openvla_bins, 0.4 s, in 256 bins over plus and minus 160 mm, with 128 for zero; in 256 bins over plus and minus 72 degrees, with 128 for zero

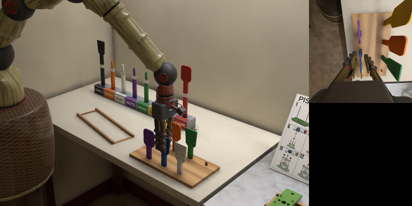R 37 153 1545, 0 91 42, 69 -30 66, 26. Base. Camera 889, 0 -91 -42

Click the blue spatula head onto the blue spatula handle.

128 128 128 128 128 128 1 128 128 128
